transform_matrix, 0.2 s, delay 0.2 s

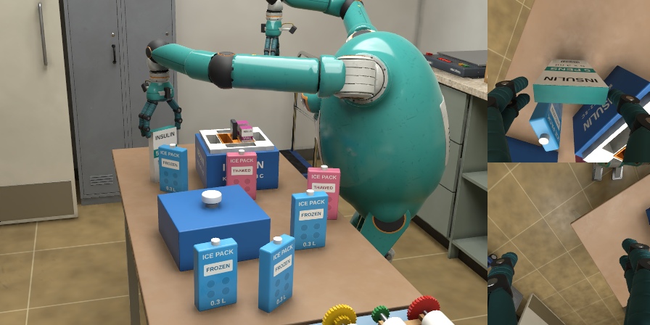R 371 -400 1096, 0 0 -100, 0 100 0, 126, tips 0 -75 146, 12 74 147, -12 74 147. L 609 108 967, -1 0 -100, -54 -84 0, 100, tips 0 59 146, 12 -58 147, -12 -58 147. Base. Camera -54 1754 1504, 22 -91 -34, -97 -24 1
right matrix: -1.000 0.001 -0.002 0.371 0.001 1.000 -0.001 -0.400 0.002 -0.001 -1.000 1.096; gripper: 0.126; thumb: 0.000 -0.075 0.146; index: 0.012 0.074 0.147; middle: -0.012 0.074 0.147
left matrix: 0.844 -0.537 -0.008 0.609 -0.537 -0.844 0.001 0.108 -0.007 0.003 -1.000 0.967; gripper: 0.100; thumb: 0.000 0.059 0.146; index: 0.012 -0.058 0.147; middle: -0.012 -0.058 0.147
base: 0.000 0.000 0.000

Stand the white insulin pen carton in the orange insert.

right matrix: -1.000 0.001 -0.002 0.371 0.001 1.000 -0.002 -0.400 0.002 -0.002 -1.000 1.096
left matrix: 0.844 -0.537 -0.006 0.609 -0.537 -0.844 0.000 0.108 -0.005 0.004 -1.000 0.957; gripper: 0.084; thumb: 0.000 0.051 0.145; index: 0.012 -0.049 0.146; middle: -0.012 -0.047 0.147
